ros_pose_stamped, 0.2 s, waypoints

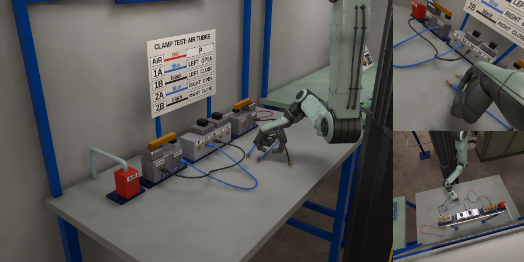R 239 -259 31, 5 14 -99, 94 -34 0, 10, tips 22 35 128, 23 77 131, 8 53 90, -13 48 80. Base. Camera 407 1104 689, 9 -92 -38, -100 -8 -2
pose: {position: {x: 0.2386, y: -0.2592, z: 0.0314}, orientation: {x: -0.815, y: -0.574, z: -0.059, w: 0.042}}
gripper: {position: 0.0102}
thumb: {thumb_x: 0.0220, thumb_y: 0.0355, thumb_z: 0.1285}
index: {index_x: 0.0235, index_y: 0.0769, index_z: 0.1307}
middle: {middle_x: 0.0083, middle_y: 0.0527, middle_z: 0.0897}
ring: {ring_x: -0.0135, ring_y: 0.0484, ring_z: 0.0799}
base: {forward: 0.0000, left: 0.0000, turn_left: 0.000}

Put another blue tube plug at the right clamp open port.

pose: {position: {x: 0.2403, y: -0.2550, z: 0.0314}, orientation: {x: -0.812, y: -0.579, z: -0.060, w: 0.042}}
gripper: {position: 0.0099}
thumb: {thumb_x: 0.0220, thumb_y: 0.0353, thumb_z: 0.1285}
index: {index_x: 0.0230, index_y: 0.0767, index_z: 0.1306}
middle: {middle_x: 0.0083, middle_y: 0.0527, middle_z: 0.0898}
ring: {ring_x: -0.0135, ring_y: 0.0484, ring_z: 0.0802}
